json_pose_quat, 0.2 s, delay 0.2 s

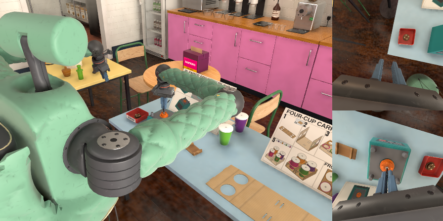R 783 214 186, 0 0 -100, -31 95 0, 4. L 654 556 312, 28 14 -95, -17 -97 -20, 24. Base. Camera -211 -656 946, 65 56 -51, 65 -76 -1
{"right": {"position": [0.783, 0.214, 0.186], "rotation": [0.002, 0.159, -0.987, -0.001], "gripper": 0.004}, "left": {"position": [0.654, 0.556, 0.312], "rotation": [0.086, -0.982, 0.097, -0.137], "gripper": 0.024}, "base": [0.000, 0.000, 0.000]}

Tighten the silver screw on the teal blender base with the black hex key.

{"right": {"position": [0.781, 0.216, 0.185], "rotation": [-0.001, 0.378, -0.926, -0.002], "gripper": 0.000}}
